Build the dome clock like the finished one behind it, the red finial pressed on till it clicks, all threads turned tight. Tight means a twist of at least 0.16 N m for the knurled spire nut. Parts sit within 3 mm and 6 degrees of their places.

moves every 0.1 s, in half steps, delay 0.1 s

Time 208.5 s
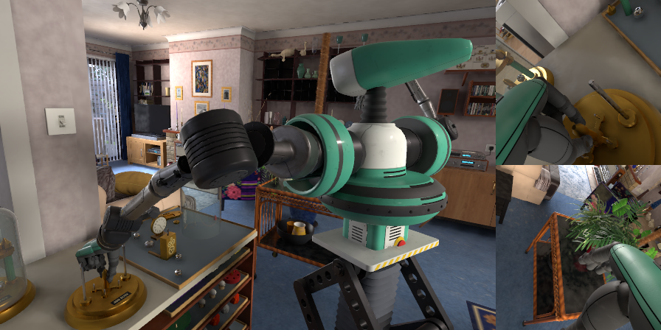C513 R632503558500600501451499587096t515488623i521606624m504606625r487607622l472604602e682524509 L414615402497600505588505453006t515469624i516440626m507455563r490457556l478458550e491521344

Lt501502500i500498500
Lt500505500i499494499m500500502r500501501l500501501
Lt500504500m500500504r500501502l501503503
Lt499501500m500501504r500501505l500501504
Lm500503505r500501504l501501503
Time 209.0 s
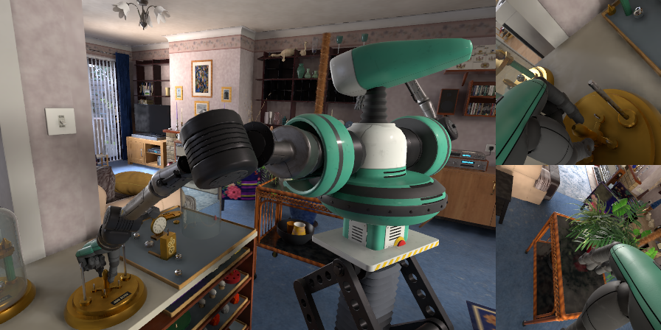C513 R632503558500600501451499587096t515488623i521606624m504606625r487607622l472604602e682524509 L414615402497600505588505453013t516473624i515435625m507455565r490458557l478460552e491521344

L500486500m500501505r500501506l501500505
L500470500t500502500i500498500m500500503r500501505e514492491
L503448499t500504500i500496500m499500502r500501504l500500504
L507430498m499500502r500500502
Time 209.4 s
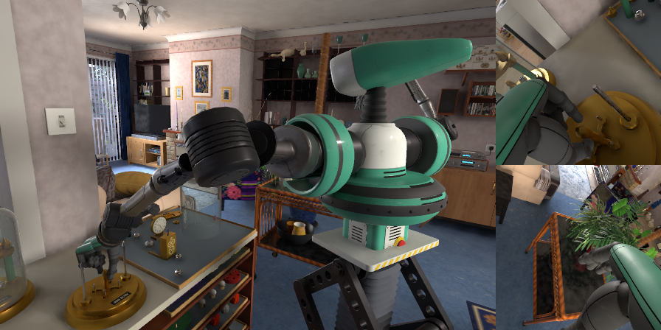C513 R632503558500600501451499587096t515488623i521606624m504606625r487607622l472604602e682524509 L414612402497600505588505453013t515473624i515433625m507457571r490459564l479461557e493520343

L537450497500504500500m500500502
L575488495498508499500m500500502r500500501
L595518498499508497500m500499502e553490474
L598534506499508497500e546508475
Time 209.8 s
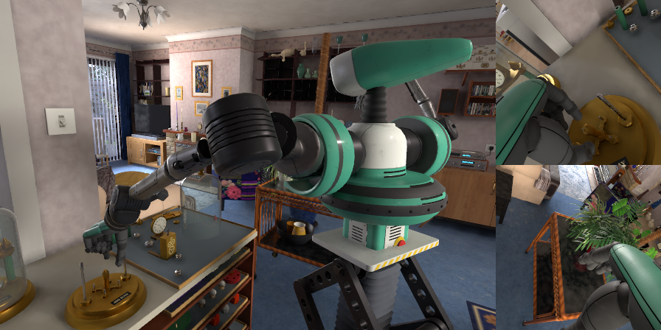C513 R632503558500600501451499587096t515488623i521606624m504606625r487607622l472604602e682524509 L422602401497600504587505450018t515476624i515429625m506457573r490460566l478461559e501514340

L591538525499508497500e535526477
L584538544499510497500e522542483
L571534564497510497500
L559528581496508499500
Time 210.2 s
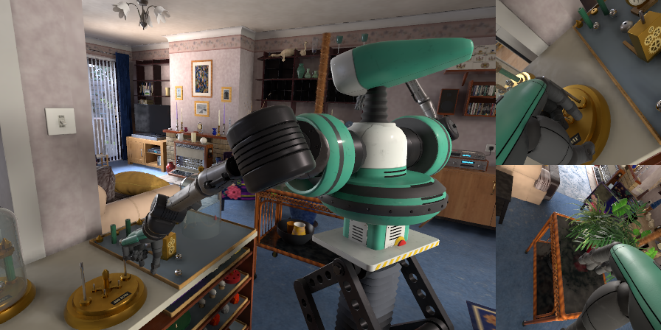C513 R632503558500600501451499587096t515488623i521606624m504606625r487607622l472604602e682524508 L442610406499600504583503445019t515476624i515429625m506457574r490460566l478461559e510520334

L542526585498508499500
L529530580498508499500
L519532557498506499500
L512532530498504499500
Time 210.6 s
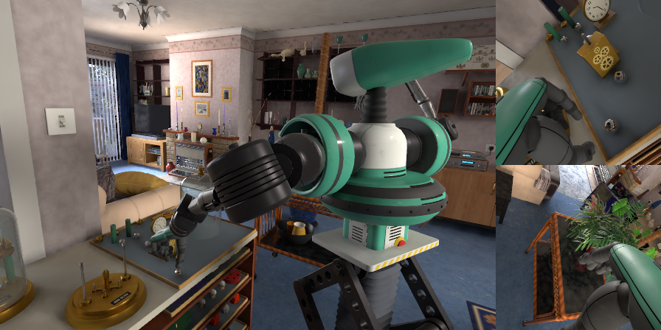C513 R632503558500600501451499587096t515488623i521606624m504606625r487607622l472604602e682524509 L452616424500600502580501440019t515476624i515429625m506457574r490460566l478461559e501531337

L506522511
hold
L500500500
hold
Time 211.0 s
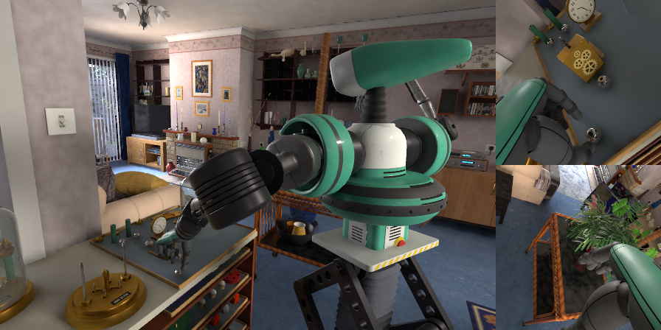C513 R632503558500600501451499587096t515488623i521606624m504606625r487607622l472604602e682524509 L454621428500600501579501438019t515476624i515429625m506457574r490460566l478461559e496534340

hold
L500510500
L500522500e497516501
L500528500e495516502
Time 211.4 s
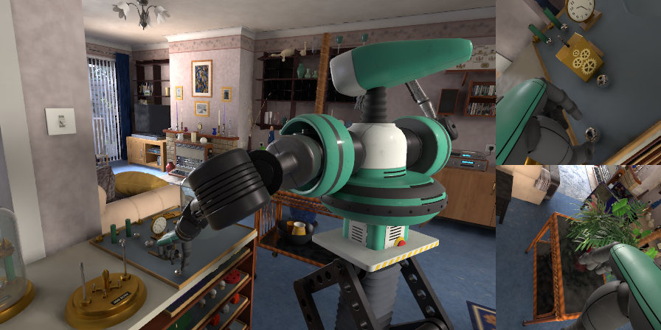C513 R632503558500600501451499587096t515488623i521606624m504606625r487607622l472604602e682524509 L454623428500600501579501438019t515476624i515429625m506457574r490460566l478461559e496534340

L500526500t500498500
L500522500t500495500i500504500
L500514500
L500506500t500496500i500504500
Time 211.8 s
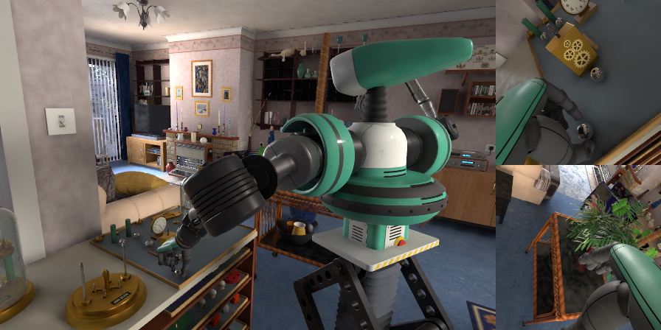C513 R632503558500600501451499587096t515488623i521606624m504606625r487607622l472604602e683524508 L453628428500600501579501438015t515473624i515431625m506457574r490460566l478461559e494537341

Lt500496500i500504500
Lt500496500i500504500
Lt500496500i500504500
Lt500501500i500502500
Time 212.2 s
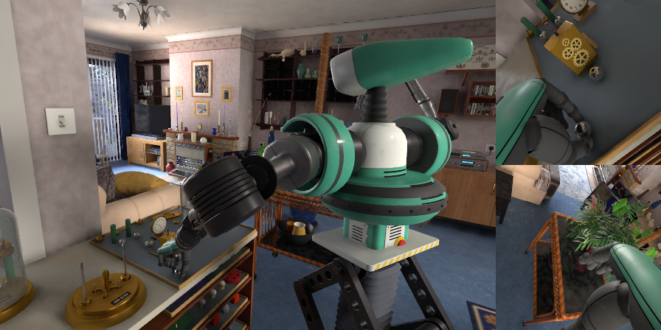C513 R632503558500600501451499587096t515488623i521606624m504606625r487607622l472604602e683524508 L453628428500600501579501438009t515469625i515435625m506456574r490460566l478461559e494537341

Lt500496499i500504499r500500499
Lt501491498i501507498m500500497r500500497l501500498
L500494500t501488497i502510497
L500486500m500500497r500500497l501500497
L501476498t501489497i502511497m500500497r500500497
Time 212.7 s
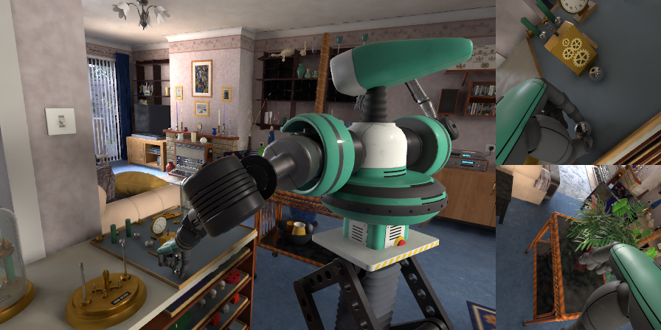C513 R632503558500600501451499587096t515488623i521606624m504606625r487607622l472604602e683524508 L453628428500600501579501438007t515468624i515436625m506456572r490460564l479461558e494537341

L501472498i501511497m500500497r500500497l501500498
L500478500m500500497r500500497l500500498
Lm500500497r500500497l500500498
hold
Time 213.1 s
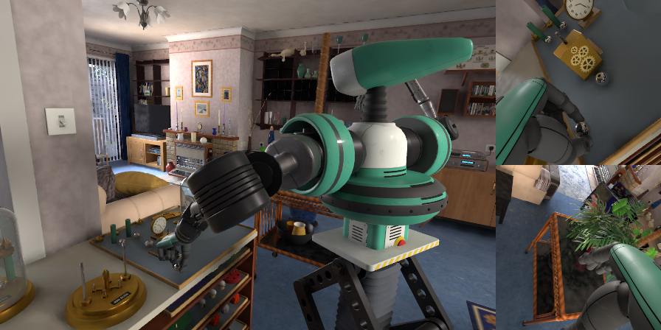C513 R632503558500600501451499587096t515488623i521606624m504606625r487607622l472604602e683524508 L453623428500600501579501438007t515468624i515437625m506456568r490460561l479461555e496535340

Lm500500497r500499498l500499498
hold
L498484489m500500497r500499498l500499498
L495468474
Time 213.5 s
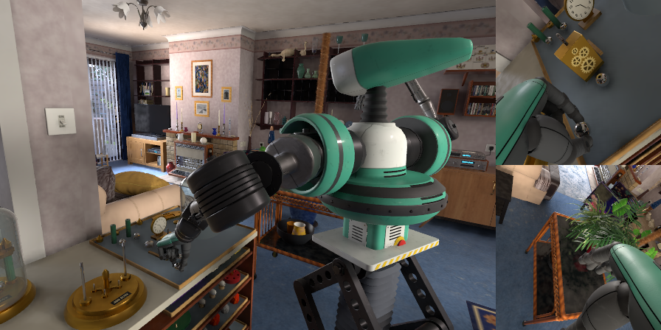C513 R632503558500600501451499587096t515488623i521606624m504606625r487607622l472604602e683524508 L453623428500600501579501438007t515468624i515437625m507456565r490459558l478460553e496535340

L491466447501498498500
L486472420501496498500m500499499r499498499l500499499
L478478403
L468482400
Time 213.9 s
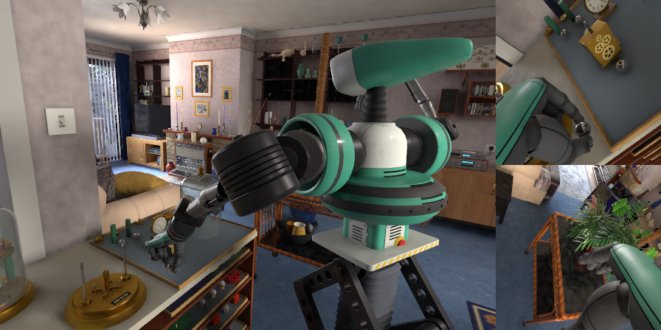C513 R632503558500600501451499587096t515488623i521606624m504606625r487607622l472604602e683524508 L451616414501600501580500440007t515468624i515437625m507455563r490458556l478459551e505527335

L450478414500498500500
L429468436500496500500e475418537
L415460471498494499500e452428552
L408456505499490502500e442450555
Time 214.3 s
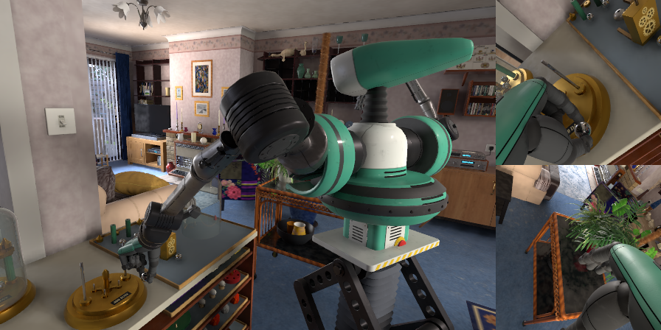C513 R632503558500600501451499587096t515488623i521606624m504606625r487607622l472604602e682524508 L439610397500600501581501441007t515468624i515437625m507455562r490457556l478458551e507509339

L408460533500486500500e445486541
L410468542500484500500
L423490543500484500500
L437512535500486500500
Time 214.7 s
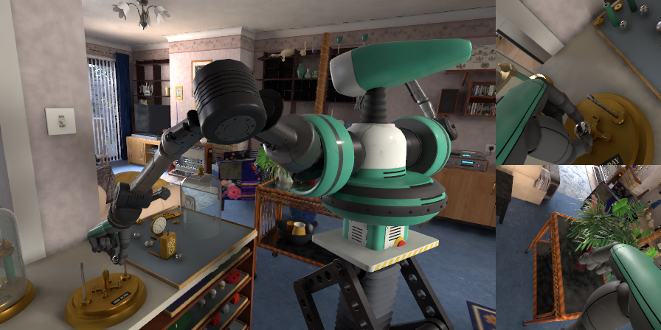C513 R632503558500600501451499587096t515488623i521606624m504606625r487607622l472604602e682524509 L419603404500600501586500449007t515468624i515437625m507455562r490457556l478458551e494504348

L461526523500490500500
L483528511
L496516500499498502500
L501504498
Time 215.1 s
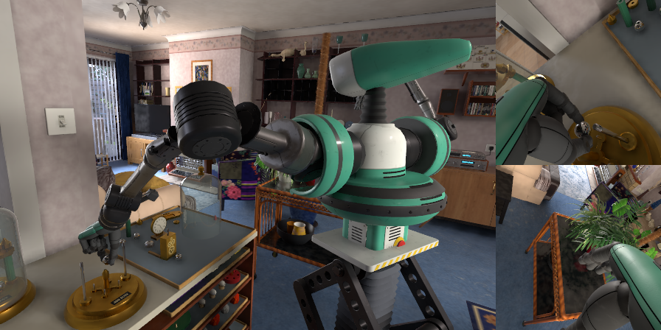C513 R631503558500600501451499587096t515488623i521606624m504606625r487607622l472604602e682524509 L411608409501600501589500455007t515468624i515437625m507455562r490457556l478458551e486511352

L503500499
hold
hold
L500510500
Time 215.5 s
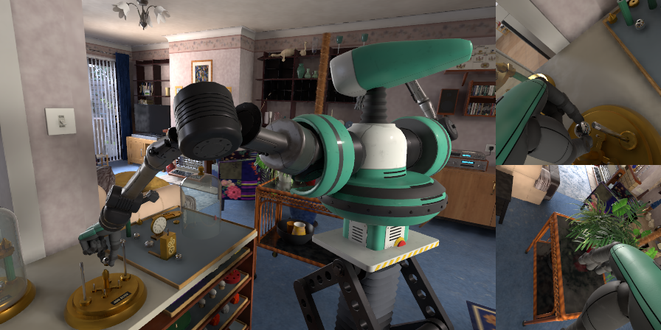C513 R632503558500600501451499587096t515488623i521606624m504606625r487607622l472604602e682524509 L412608408500600501589500455007t515468624i515437625m507455562r490457556l478458551e486512352

L501522498499500502500
L501528498
L501530498
L500524500
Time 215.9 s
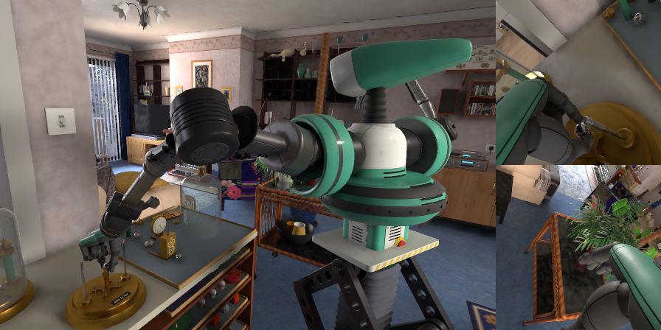C513 R632503558500600501451499587096t515488623i521606624m504606625r487607622l472604602e682524509 L412613408500600501589501455007t515468624i515437625m507455562r490457556l478458551e485514352

L500516500
L500510500
L502510501
L500506500
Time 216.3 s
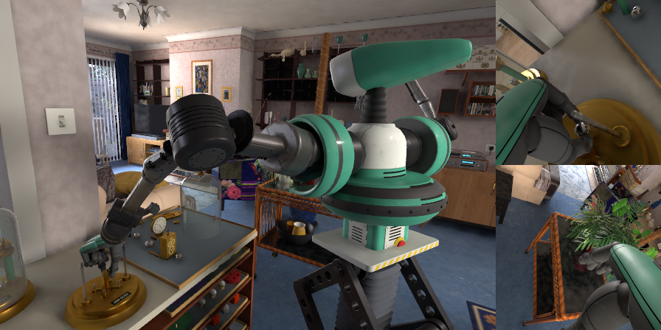C513 R632503558500600501451499587096t515488623i521606624m504606625r487607622l472604602e682524509 L412617408500600501589501455007t515468624i515437625m507455562r490457556l478458551e483516353

L500502500
hold
hold
L502506501
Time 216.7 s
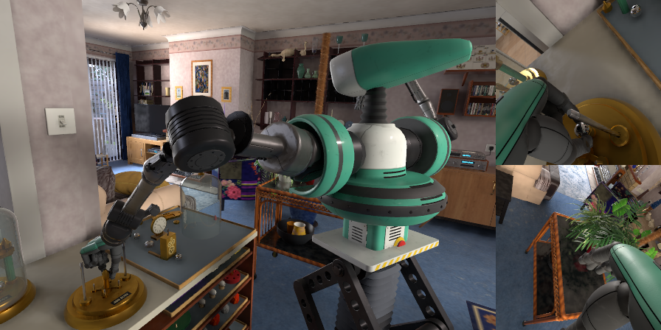C513 R632503558500600501451499587096t515488623i521606624m504606625r487607622l472604602e682524509 L412618408500600501589501455007t515468624i515437625m507455562r490457556l478458551e483517353

L502514501t500491498i501508498
L503512499t500497499i500503499
L501506498t500501500i500499500
Lt500502500i500499500
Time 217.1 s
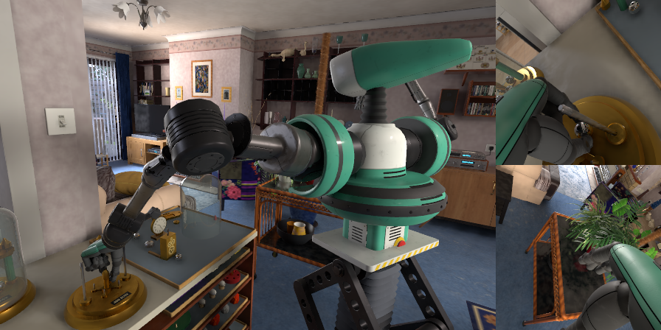C513 R632503558500600501451499587096t515488623i521606624m504606625r487607622l472604602e682524509 L412620408500600501589501455008t515468625i515436625m507455562r490457556l478458551e483518353

Lt500502500i500498500
Lt500502500i500498500
Lt500504500i500496500
Lt500505500i500498500m500501503r500501502l500501502
Lm500501506r500501504l500501503
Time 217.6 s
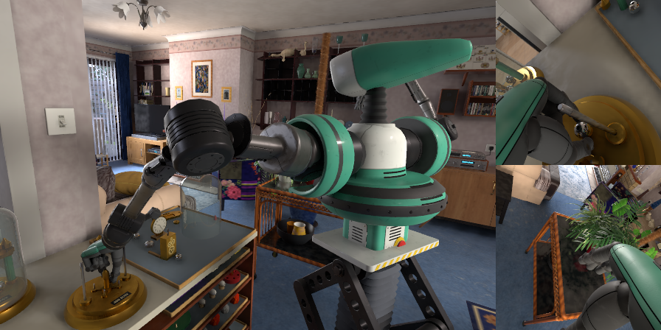C513 R632503558500600501451499587096t515488623i521606624m504606625r487607622l472604602e682524509 L412620408500600501589501455013t515472625i515432625m507455562r490457556l478458551e482518353

L500488500r501503505l501502506
L500470500m500500506r500501506l501501504
L500448500m500500505l500499503
L500428500i500499500m500500505r500499503l500500502
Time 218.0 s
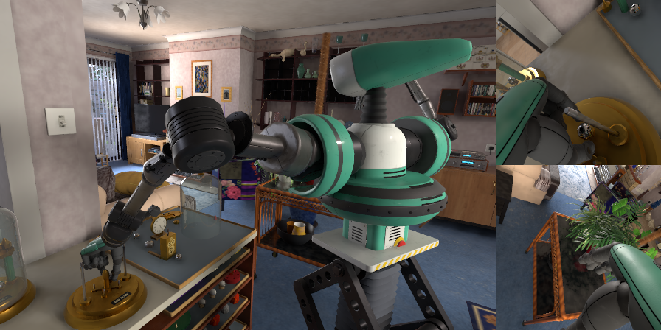C513 R632503558500600501451499587096t515488623i521606624m504606625r487607622l472604602e682524509 L412617408500600501589501455017t515475625i515431625m507456569r490460562l478460556e483516353

L491416512505494498500t500501500m500500502r500500502
L479412526510486495500i500499500m500500502r500500502e513482494
L462432547513480494500t500501500l501500501
L445460569516478493500r500500501l501500501
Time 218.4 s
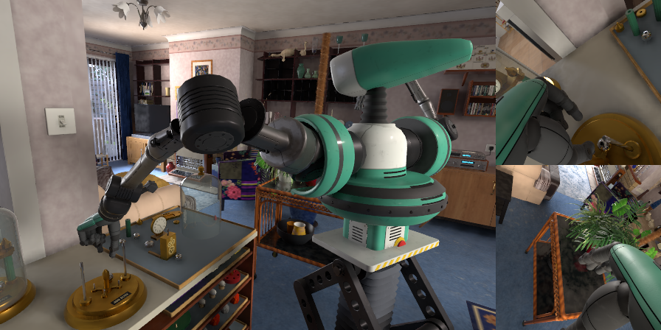C513 R632503558500600501451499587096t515488623i521606624m504606625r487607622l472604602e682524509 L410600411501600504591501459018t515476625i515430625m507457573r490460565l478460558e487509351

L439486584517478494500
L444500590517476494500l500501501
L453512593517474496500
L465520596518476498500
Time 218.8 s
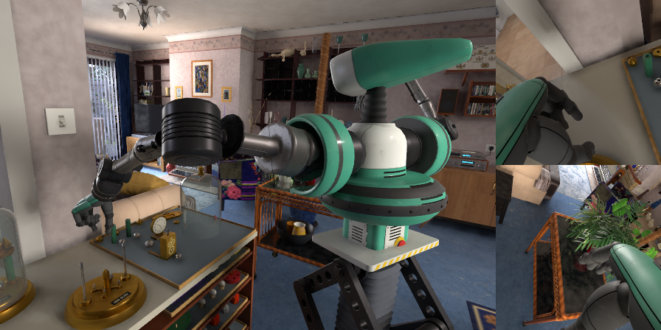C513 R632503558500600501451499587096t515488623i521606624m504606625r487607622l472604602e682524509 L398595428504598517597500475018t515476625i515430625m507457574r490460566l479461559e478519358

L479526599518476498500
L490532601517476500500
L504538600517476500500
L516542596519474501500
